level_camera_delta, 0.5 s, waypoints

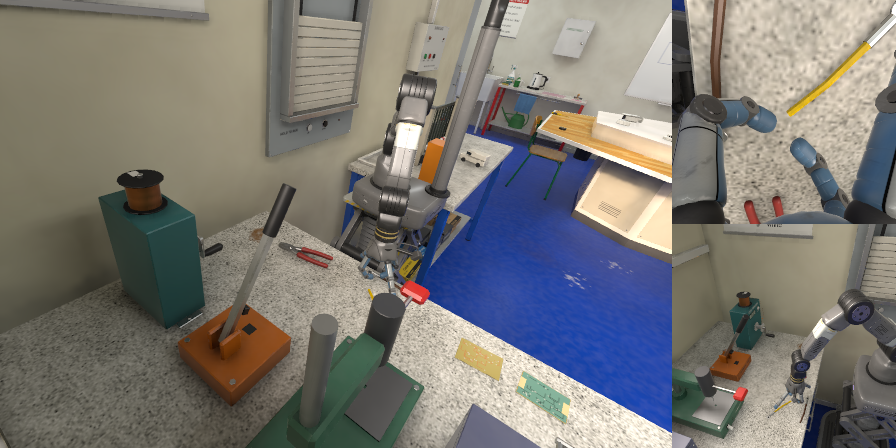R 188 597 690, 0 99 -11, -95 -4 -31, 20, tips 0 -17 111, 96 0 109, 0 17 111, -96 0 108. Camera 642, 7 53 84, 99 -13 0

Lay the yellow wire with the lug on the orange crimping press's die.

R490543484509500499501t500500500i500500500m500501500r499500500
